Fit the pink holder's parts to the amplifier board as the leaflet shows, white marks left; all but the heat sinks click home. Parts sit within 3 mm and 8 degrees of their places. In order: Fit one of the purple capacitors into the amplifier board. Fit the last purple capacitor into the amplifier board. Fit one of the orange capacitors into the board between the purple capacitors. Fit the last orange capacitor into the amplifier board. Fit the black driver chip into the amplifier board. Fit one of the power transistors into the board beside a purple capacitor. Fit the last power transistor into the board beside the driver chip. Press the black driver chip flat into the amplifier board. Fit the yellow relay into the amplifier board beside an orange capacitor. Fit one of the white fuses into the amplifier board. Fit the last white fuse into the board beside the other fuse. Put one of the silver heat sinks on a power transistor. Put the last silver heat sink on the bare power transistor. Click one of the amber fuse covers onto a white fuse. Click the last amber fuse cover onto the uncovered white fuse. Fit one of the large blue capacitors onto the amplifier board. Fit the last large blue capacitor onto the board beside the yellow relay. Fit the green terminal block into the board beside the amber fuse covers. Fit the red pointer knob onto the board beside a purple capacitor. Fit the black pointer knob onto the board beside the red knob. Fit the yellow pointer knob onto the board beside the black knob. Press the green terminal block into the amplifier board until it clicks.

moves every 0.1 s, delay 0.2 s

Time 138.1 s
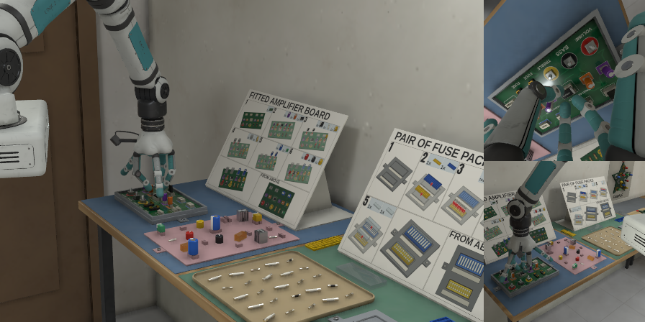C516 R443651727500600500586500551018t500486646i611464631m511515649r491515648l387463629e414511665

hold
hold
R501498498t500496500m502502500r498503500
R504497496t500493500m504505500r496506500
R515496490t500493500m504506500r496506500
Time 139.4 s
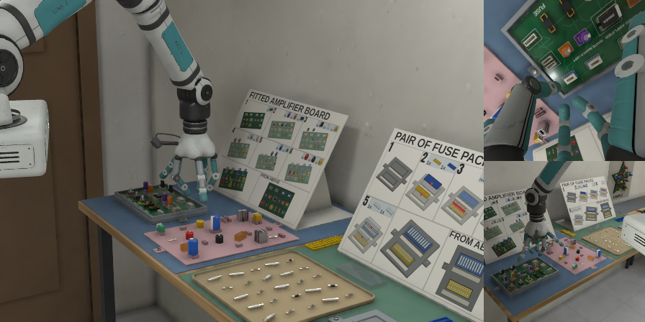C516 R474649708499600500586501551027t500478646i611464631m513518647r487517647l387463629e430511655

R556502466500501499500
R546501472
R534501479
R519500488
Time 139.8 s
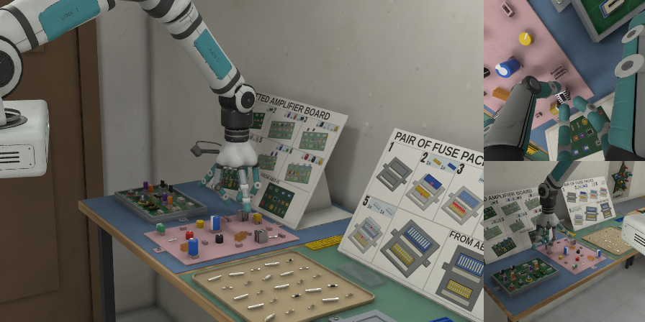C516 R499650693499600500586501550027t500478646i611464631m513518647r487517647l387463629e443516646

R507499494
R501498498
hold
hold
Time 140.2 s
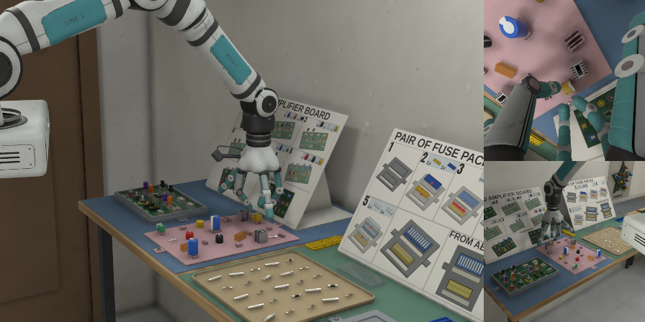C516 R509651687499600500586500550027t500478646i611464631m513518647r487517647l387463629e447520642

R499503502
R500508505500499499500
R500512505
R500513502
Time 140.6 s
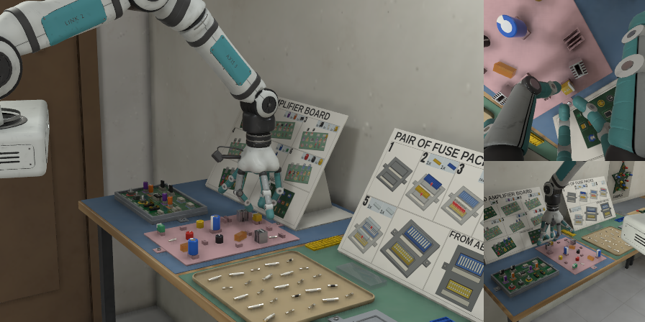C516 R509652688500600500586500550027t500478646i611464631m513518647r487517647l387463629e447520643

R499511500
R499507499
R500502499
hold
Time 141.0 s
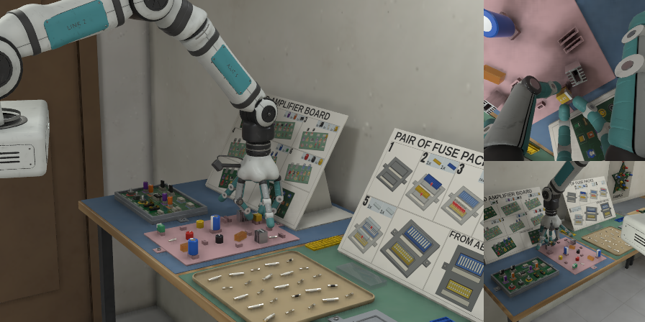C516 R509657689500600500586500551027t500478646i611464631m513518647r487517647l387463629e448525644

hold
R499499499t500501500i502499498m499498500r501498500
Rt500505500m497496500r503496500
R499500499m497496500r503496500
Rt500505500m497496500r503495500
Rt500505500i501500499m497495500r503495500
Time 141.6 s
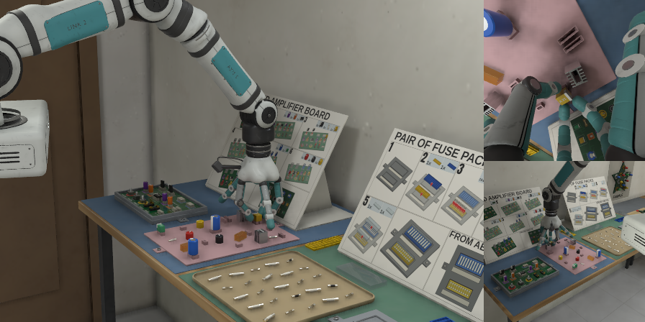C516 R509658689500600500586500551024t500480646i611464630m512516647r488516647l387463629e448526645

Rt500503500m497495500r504495500
Rt500501499m499498499r502498499
Rt500510494i500501500m495493494r506492494l502501502
Rt500519488i497501502m491487490r509486489l505502504
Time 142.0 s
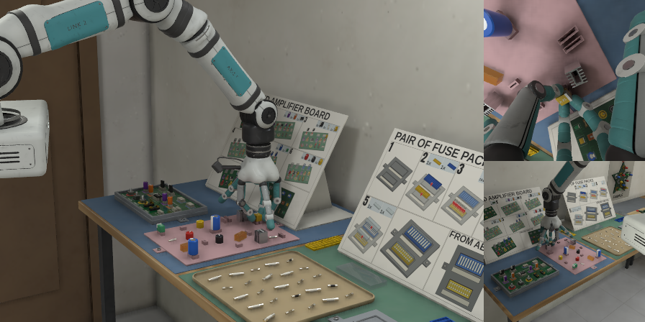C516 R509658689501600500586500551015t500484647i611464631m509513648r491513648l387463629e448526645

Rt500524484i495502504m488484487r512483486l506502505
Ri494501504m490484488r510483487l506502505
Ri496501503l506502505
Rl506502505
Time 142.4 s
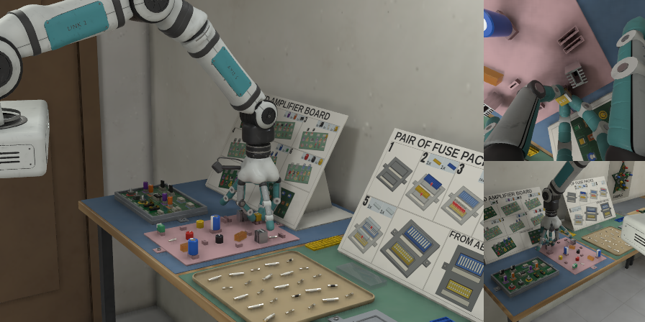C516 R509658689500600500586500551012t500485646i605466636m507511646r493511646l392465633e449526645

Ri501500500l506502504
Ri501500499l506502504
Rm491484489l506502504
Ri499500501r509482488l506502504
